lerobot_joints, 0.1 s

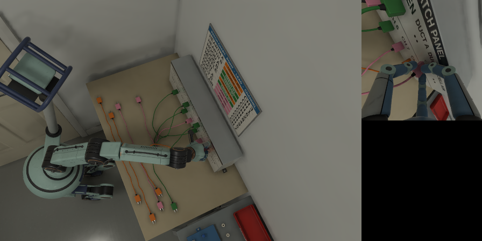R joints 9 25 44 32 64 14, 736 6 164, 59 35 -72, 76 -55 35, 16, tips 0 -20 145, 6 3 140, -18 12 146. Torso joints 5. Base. Camera 496 -347 1478, 9 35 -93, 100 -4 8
{"j1.pos": 9.4, "j2.pos": 25.3, "j3.pos": 44.1, "j4.pos": 31.8, "j5.pos": 63.7, "j6.pos": 14.1, "grip.pos": 11, "thumb_x.pos": 0.0, "thumb_y.pos": -19.5, "thumb_z.pos": 145.2, "index_x.pos": 5.8, "index_y.pos": 3.3, "index_z.pos": 140.2, "middle_x.pos": -17.7, "middle_y.pos": 11.8, "middle_z.pos": 146.0, "t1.pos": 5.2, "forward.pos": 0.0, "left.pos": 0.0, "turn_left.pos": 0.0}

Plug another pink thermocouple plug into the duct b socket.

{"j1.pos": 9.0, "j2.pos": 25.0, "j3.pos": 44.9, "j4.pos": 31.2, "j5.pos": 62.4, "j6.pos": 15.0, "grip.pos": 0, "thumb_x.pos": 0.0, "thumb_y.pos": -0.1, "thumb_z.pos": 134.2, "index_x.pos": -6.2, "index_y.pos": -3.7, "index_z.pos": 130.7, "middle_x.pos": 6.3, "middle_y.pos": -6.2, "middle_z.pos": 129.0, "t1.pos": 5.2, "forward.pos": 0.2, "left.pos": 0.1, "turn_left.pos": 0.0}
